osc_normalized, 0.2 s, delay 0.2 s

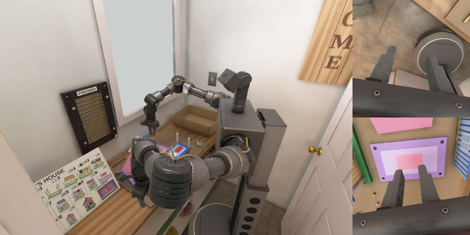R 600 -209 190, 0 1 -100, 95 -32 0, 23. L 448 369 242, 0 -1 -100, -11 -99 1, 46. Base. Camera 217 827 924, 16 -86 -48, -98 -18 -1

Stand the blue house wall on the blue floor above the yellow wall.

[0.160, -0.165, -0.081, -0.013, -0.002, -0.017, 0.58, 0.000, 0.000, 0.000, 0.000, 0.000, 0.000, 0.16, 0.000, 0.000, 0.000]
